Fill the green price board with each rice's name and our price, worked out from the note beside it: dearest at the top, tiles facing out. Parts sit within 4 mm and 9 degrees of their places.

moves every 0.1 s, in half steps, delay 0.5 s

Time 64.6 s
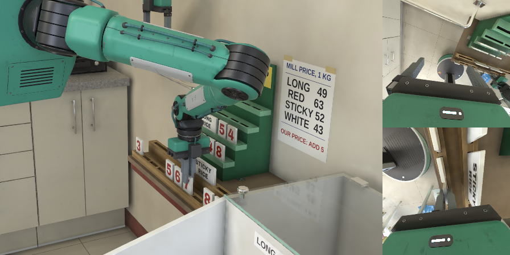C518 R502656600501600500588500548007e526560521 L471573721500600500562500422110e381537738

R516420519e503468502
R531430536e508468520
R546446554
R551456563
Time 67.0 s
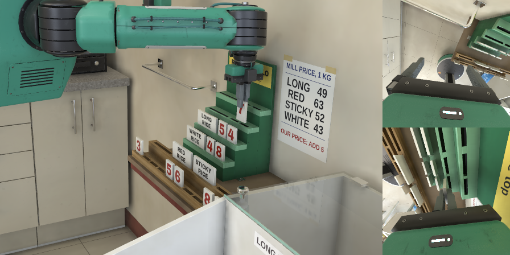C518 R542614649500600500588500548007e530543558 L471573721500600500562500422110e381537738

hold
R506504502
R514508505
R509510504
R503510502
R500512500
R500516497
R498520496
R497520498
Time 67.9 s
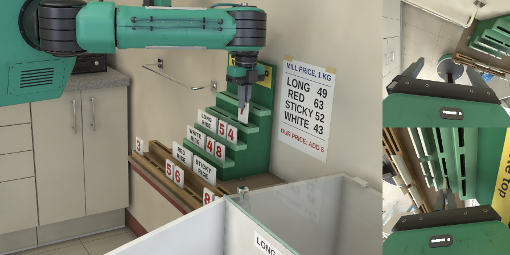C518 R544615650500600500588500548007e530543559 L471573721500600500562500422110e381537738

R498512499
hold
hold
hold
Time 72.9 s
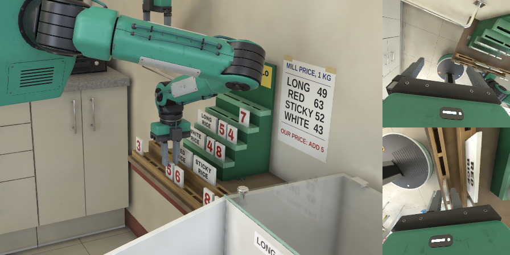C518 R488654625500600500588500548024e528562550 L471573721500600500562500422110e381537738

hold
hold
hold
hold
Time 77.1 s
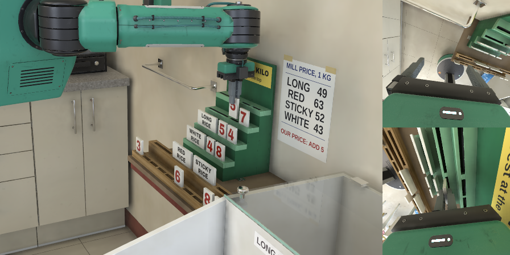C518 R537615662500600501588500548007e527544570 L471573721500600500562500422110e381537738

R500512497
R500502497
hold
hold
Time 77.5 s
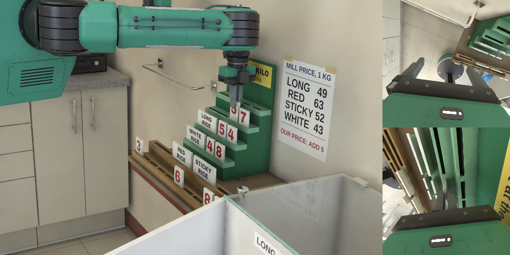C518 R538618662500600501588500548007e527546571 L471573721500600500562500422110e381537738

R498498499498500499517
hold
hold
R498498496
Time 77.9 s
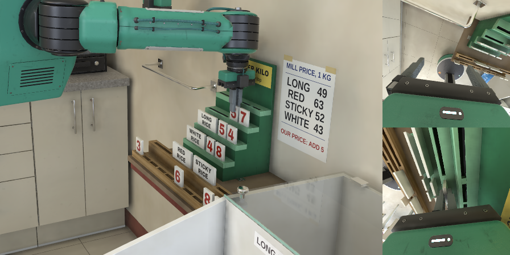C518 R538621662500600501588500548007e527547571 L471573721500600500562500422110e381537738

R498484496
R500456497
R490446486
R473462459
R462486439
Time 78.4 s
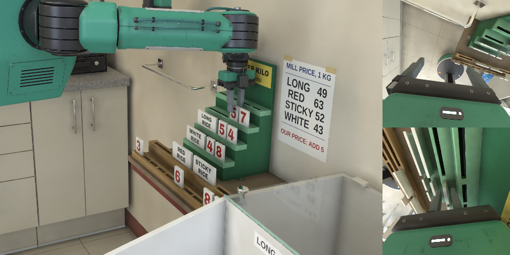C518 R538621663500600500588500548024e527547571 L471573721500600500562500422110e381537738

R459510430
R457528429
R457536429e506508446
R461540429
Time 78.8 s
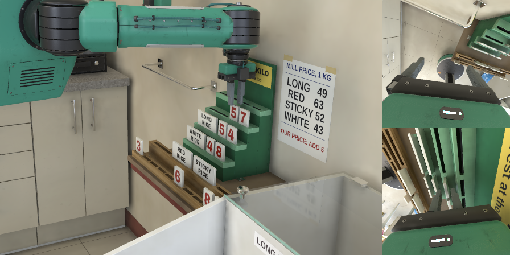C518 R537614661500600500588500548024e528543569 L471573721500600500562500422110e381537738

R463542430
R463544430
R466544433
R469548432
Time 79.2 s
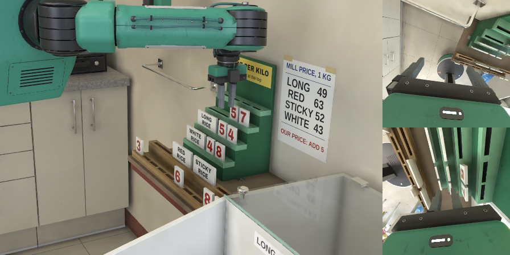C518 R529616647501600501588499548024e530543555 L471573721500600500562500422110e381537738

R474550433
R479550436
R483544444
R486534456
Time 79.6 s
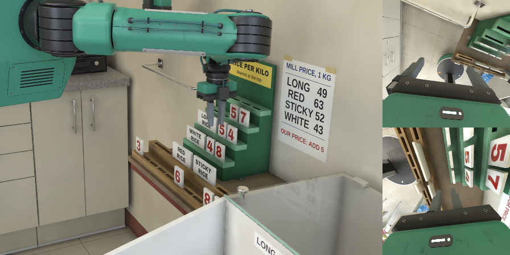C518 R521625632501600500588499548024e531546543 L471573721500600500562500422110e381537738

R494520474
R496510488
hold
hold
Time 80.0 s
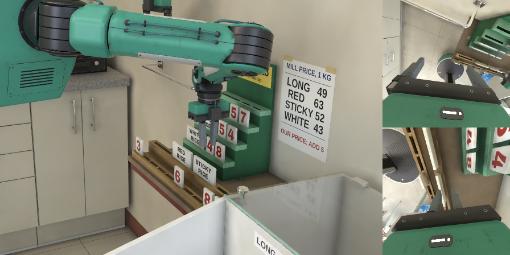C518 R515637618501600500588499548024e529551531 L471573721500600500562500422110e381537738

hold
hold
hold
R497496500
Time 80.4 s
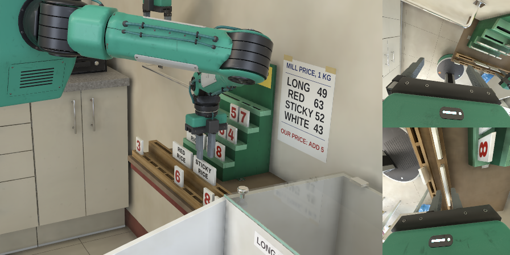C518 R514642611500600500588500548024e528553526 L471573721500600500562500422110e381537738

hold
hold
hold
hold
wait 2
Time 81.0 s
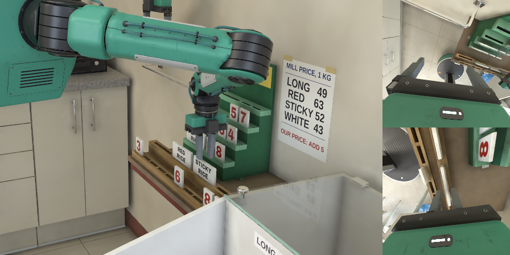C518 R514642611500600500588500548024e528553526 L471573721500600500562500422110e381537738

R498514499e501504513
R498530499e502506511
R498532499
R498528499
R498518499
R498508499
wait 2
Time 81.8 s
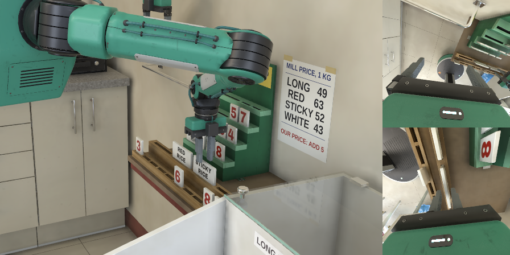C518 R514646611500600500588500548024e528554527 L471573721500600500562500422110e381537738

R498498499500500500482
hold
hold
hold
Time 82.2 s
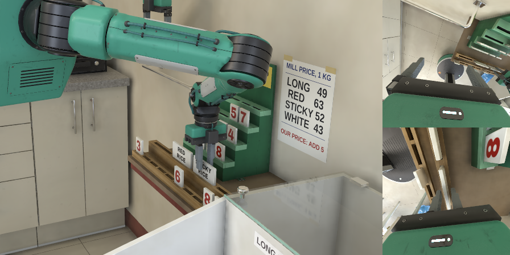C518 R514650611500600500588500548024e528556528 L471573721500600500562500422110e381537738

hold
hold
R498484499
R502466501
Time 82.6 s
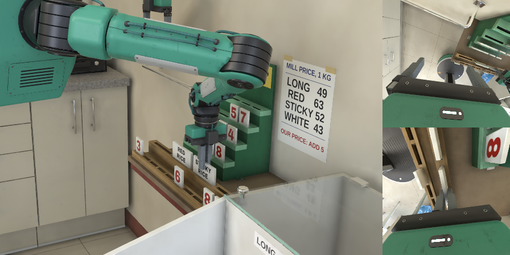C518 R514650611500600500588500548007e528556529 L471573721500600500562500422110e381537738

R514450512
R527440528
R532434544
R530432558
R522434569
R512440577e507474571
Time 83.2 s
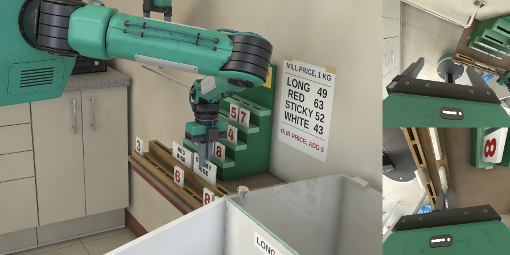C518 R514647611500600500588500548007e528554528 L471573721500600500562500422110e381537738

R504446581
R499452585
R495458587
R492460589
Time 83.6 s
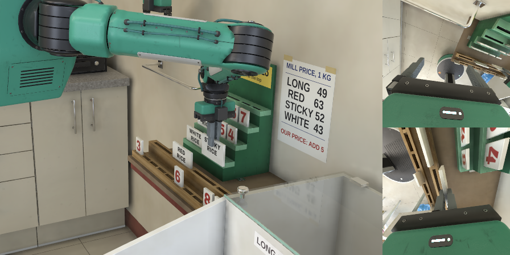C518 R521633621500600500588500548007e530549533 L471573721500600500562500422110e381537738

R490466591
R489470592
R489476592
R494482593
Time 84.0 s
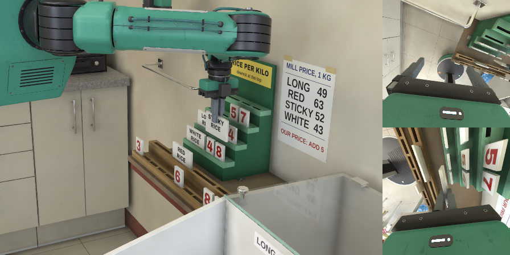C518 R523621639500600500588500548007e531544548 L471573721500600500562500422110e381537738

R502492584
R509500572
R513506548
R516506526
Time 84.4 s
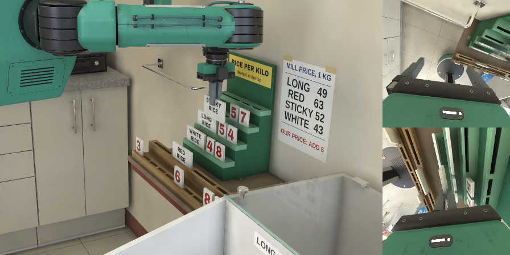C518 R521614659500600500588500548007e528542568 L471573721500600500562500422110e381537738

R514504512
R508502503
hold
hold
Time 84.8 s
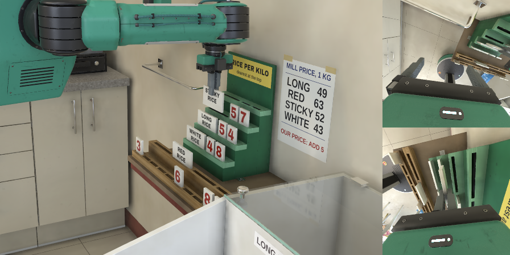C518 R521612678500600499588501548007e522543586 L471573721500600500562500422110e381537738

hold
hold
hold
R499498494
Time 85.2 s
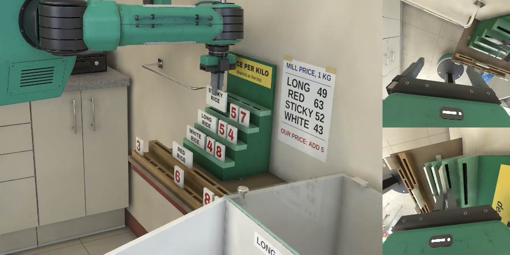C518 R524613683500600500588500548007e520545590 L471573721500600500562500422110e381537738

hold
R501498496
hold
hold
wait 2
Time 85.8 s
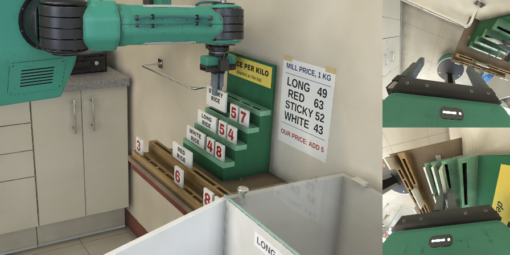C518 R524613683500600500588500548007e520545590 L471573721500600500562500422110e381537738

hold
R506504502
R512510504
R508512503
R503510500
R500512497
R500516497
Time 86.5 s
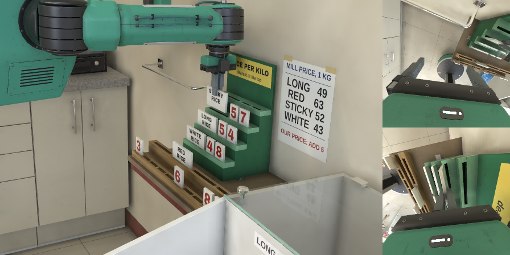C518 R524614682500600500588500548007e520545590 L471573721500600500562500422110e381537738

R500520497
R500520497
R500512497
hold
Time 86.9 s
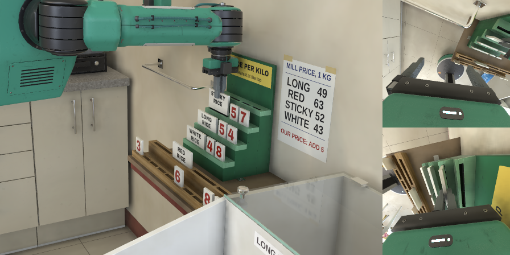C518 R526616683500600500588500548007e519546591 L471574721500600500562500422110e381537738

hold
R498498496500500500517
hold
hold
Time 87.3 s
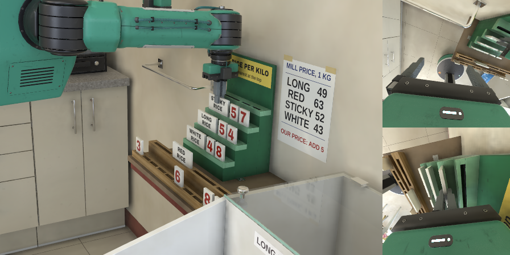C518 R526621683500600500588500548007e519549592 L471573721500600500562500422110e381537738

hold
R500484497
R500456497
R497448481e509470487
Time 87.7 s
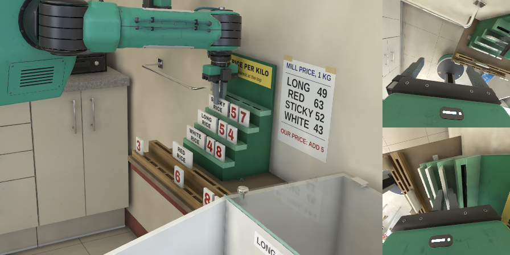C518 R526621683500600500588500548023e519549592 L471573721500600500562500422110e381537738

R493468447e522472457
R493490419e531488431
R492506407
R490520403
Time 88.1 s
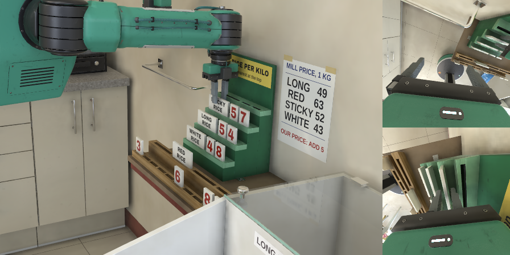C518 R526619683500600500588500548024e519549591 L471573721500600500562500422110e381537738

R489524404
R489528404
R487528406
R487528406
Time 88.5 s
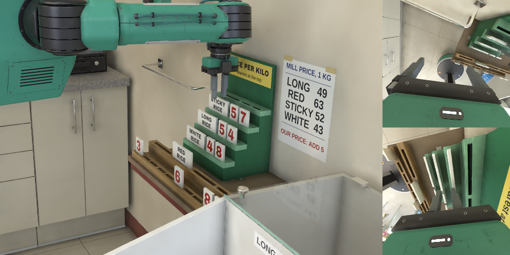C518 R525613671500600500588500548024e524543581 L471573721500600500562500422110e381537738

R489528407
R489530407
R489530407
R489532407
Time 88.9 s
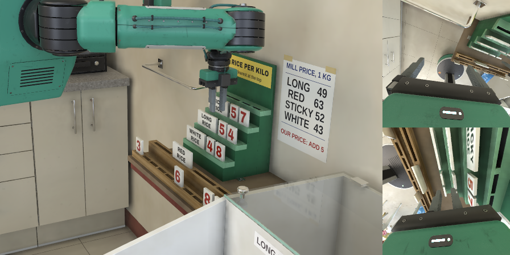C518 R523620650500600500588499548024e529544562 L471573721500600500562500422110e381537738

R490532410e491506428
R489532407e488504423
R490530410e484508425
R490532410e480506423
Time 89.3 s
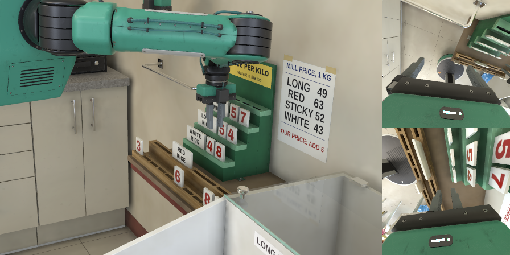C518 R521626630500600500588500548024e531546543 L471573721500600500562500422110e381537738

R490534410500502500500
R488534409
R488534412
R491532418
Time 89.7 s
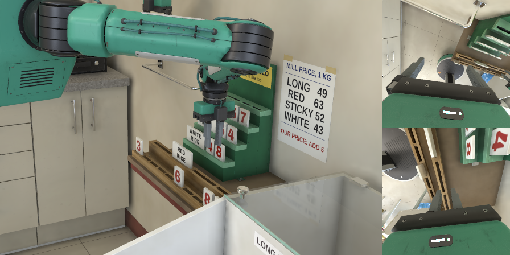C518 R519634610500600500588500548024e528548524 L471573721500600500562500422110e381537738

R493528427
R493520447
R496512471
R499504487
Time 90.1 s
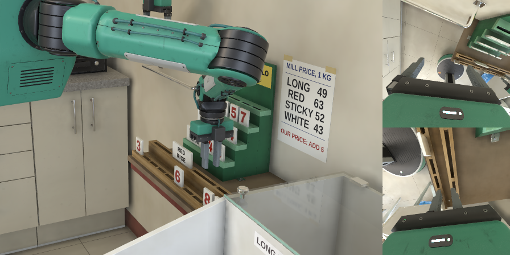C518 R517642590501600500588499547024e523549507 L471573721500600500562500422110e381537738

hold
hold
R497498500
hold
